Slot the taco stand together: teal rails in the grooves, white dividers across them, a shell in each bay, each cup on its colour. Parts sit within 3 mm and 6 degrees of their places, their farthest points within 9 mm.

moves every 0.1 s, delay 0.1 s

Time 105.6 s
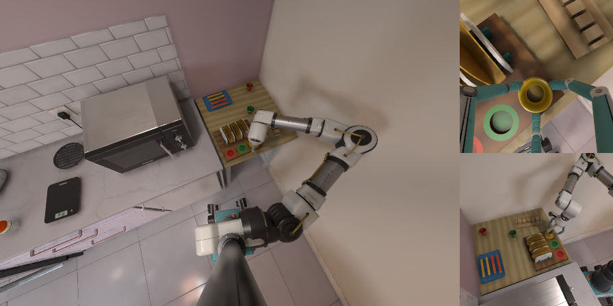C567 R541718362512593534572515432048t500469699i526514699m474515699e613624312

R499503498
hold
R499500499
hold
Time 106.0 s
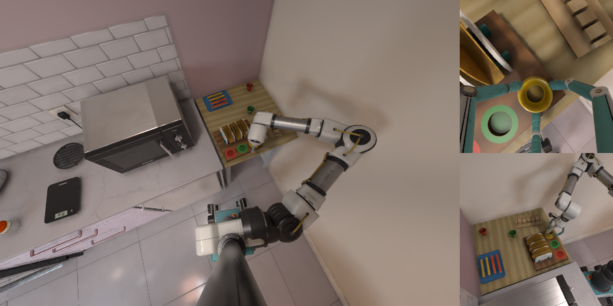C567 R541720361512593534572515432048t500469699i526514699m474515699e613624312

hold
R499499499t500503500i497498500m502498500
R499500499t500499500i500500501m501500500
Ri501500500m499500500
R499498499t500498500i501501500m499501500
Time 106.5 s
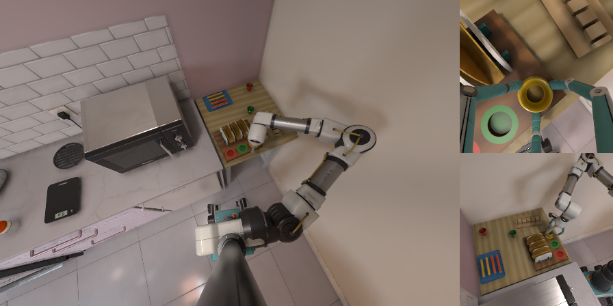C567 R541720362512593534572515432050t500468699i527515700m473516699e613624313

R499492499t500498500i502501499m498501500
R499484499t500497500i503501500m498501500
R499475499t500495500i506504500m495503500
R499469501t500495500
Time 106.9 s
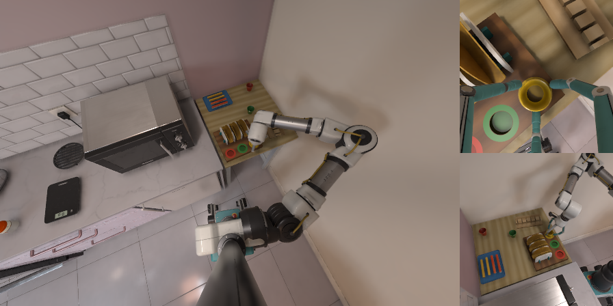C567 R541717362512593534572515432056t500465699i529516699m470517699e613624312

R499467511501500500500m497502500
R498467523502501500500e497488497
R497475538503501500500m499501500
R496484550503501499500i501500500
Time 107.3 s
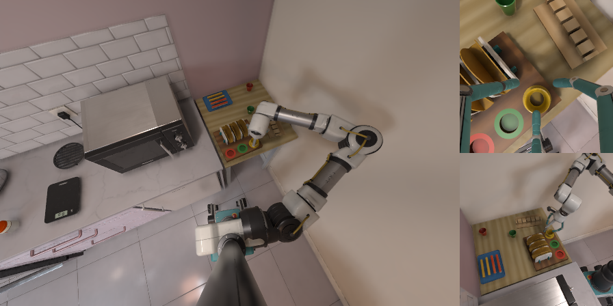C567 R541706367512593535572517432065t500461699i533519699m467519699e613620310

R496494556503501499500
R496499559503501500500
R497500559504500500500e480504518
R497500559504500500500
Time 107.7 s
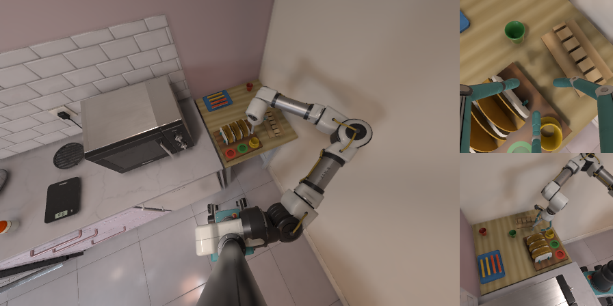C567 R540704388513592537571518432065t500461699i534519699m466520699e607619316

R497501558504500500500
R496502558504501500500
R497503558504501500500
R496505556504501500500
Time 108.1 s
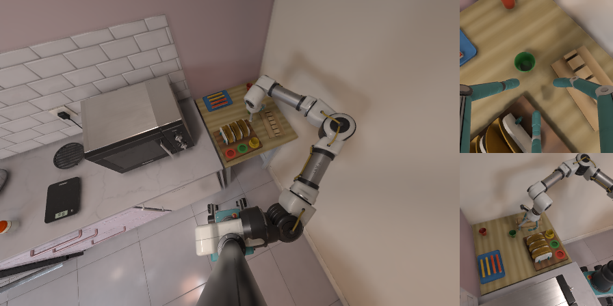C567 R539705410513590541570520432065t500461699i534519699m466520699e598622323

R497512548504500499500
R497517537504500499500
R498519522e487512509
R499517509
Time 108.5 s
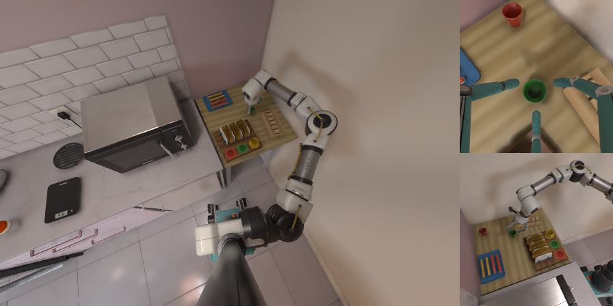C567 R538710427514589543570522432065t500461699i534519699m466520699e588627330

R499510501
hold
hold
hold
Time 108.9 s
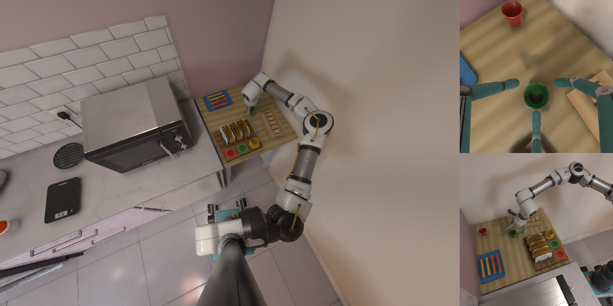C567 R538714428514588544570523432065t500461699i534519699m466520699e586628331

R499507498500500501500
R499515498
R500520498
R500519498
R499516498
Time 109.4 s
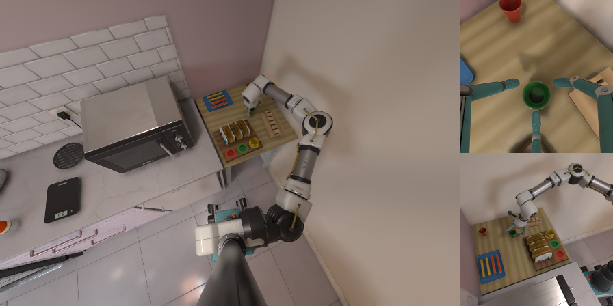C567 R538718428513589544570523432065t500461699i534519699m466520699e587631331

R499513498
R499508498
hold
hold
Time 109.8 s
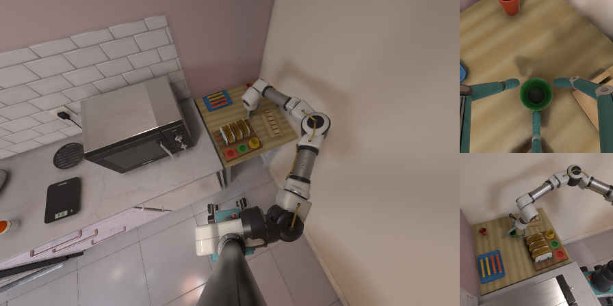C567 R538724428513589544570523432065t500461699i534519699m466520699e586633332

R499498499
hold
Rt500502500i498499500m502499500
R499499499t500504500i496498500m504498500
R499500499t500504500i496498500m504498500
Rt500504500i496498500m504497500
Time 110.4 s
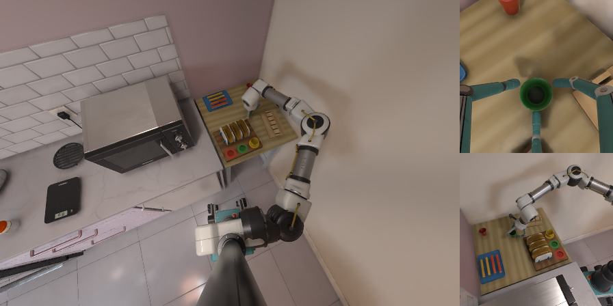C567 R538724428513589544570523432061t500463699i532518699m468519699e586633332

R499500498t500504500i496498500m504497500
Rt500504500i496498500m504497500
Rt500504500i496498500m504498500
Rt500501500i498499500m502499500
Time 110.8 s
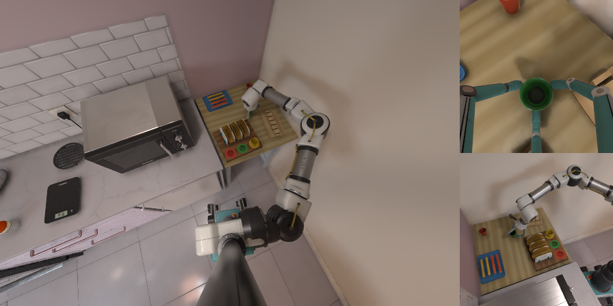C567 R538724428513589544570523432051t500468699i528516700m472516699e586633332

R499497499t500505499i493495498m507496498
R499491499
R499482498t500506499i492495498m507496498
R498467495i493496499
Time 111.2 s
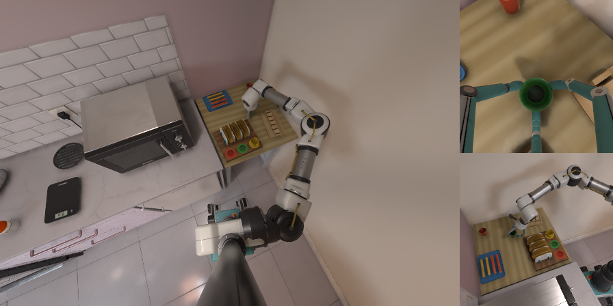C567 R538724428513589544570523432048t500469699i526515699m474515699e586633332

R497454489i494496499
R495447478
R493447467e514472484
R490453456e517472481
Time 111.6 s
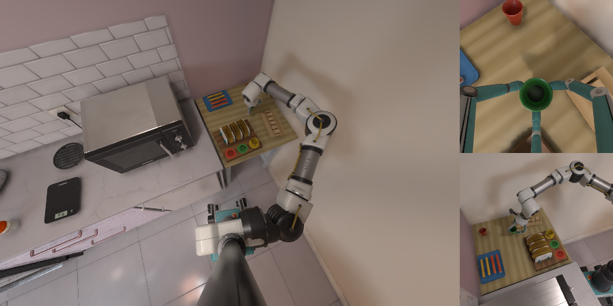C567 R537710424513589545570524433048t500469699i526516699m475515699e589627329

R488461448e517475481
R486471442499499500500e517479481
R486477439i494494498m505496499
R486483437
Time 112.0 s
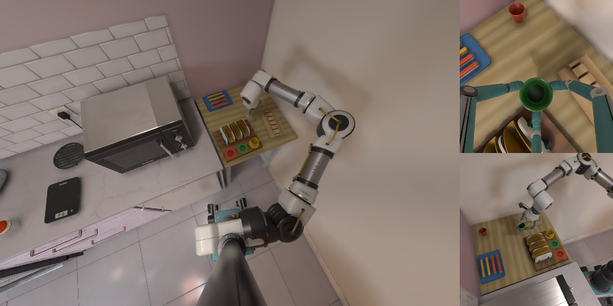C567 R534696408513588545570524433048t500469699i526516699m475515699e595617322

R485488436
R485493435
R485497435e507489489
R485504435500499499500e503490492
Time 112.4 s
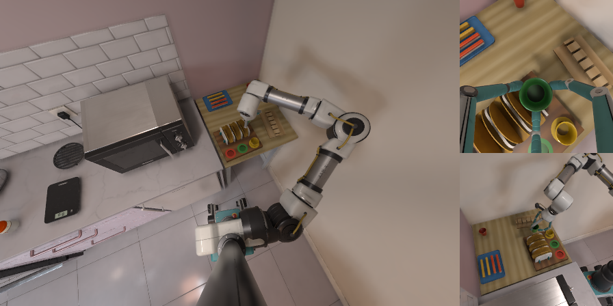C567 R529691385512588545571524434048t500469699i526515699m474515699e600612317

R485511437e500493496
R486524442e496500503
R488535450e492505509
R492543463e489509513
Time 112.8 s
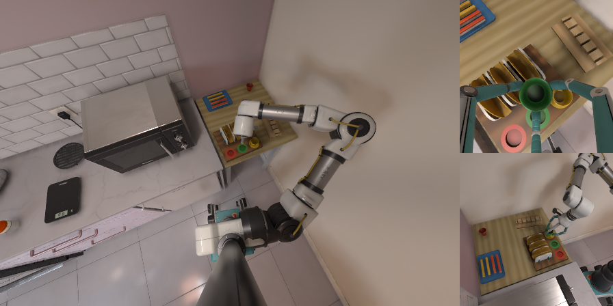C567 R524695363512588546572524434048t500469699i526515699m474515699e599608316

R494545476499499500500e491512514
R496538488
R498527494
R499514497
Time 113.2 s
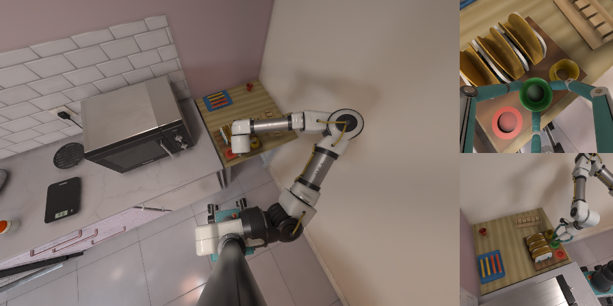C567 R522711353512588545572524435048t500469699i526515699m474515699e594611321

hold
hold
hold
R500500501494500501500
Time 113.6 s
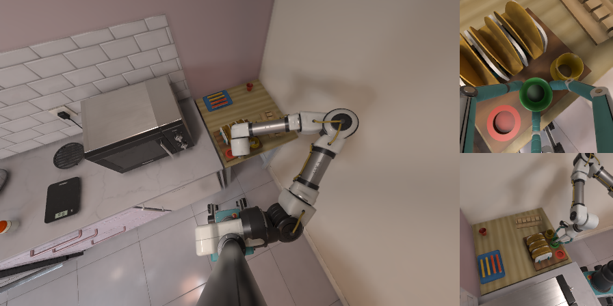C567 R522715352512588545572523435048t500469699i526515699m474515699e593613322

R500501503489500502500i495494499m505496499
R500502502490501502500
R500504500494500501500
R499505499
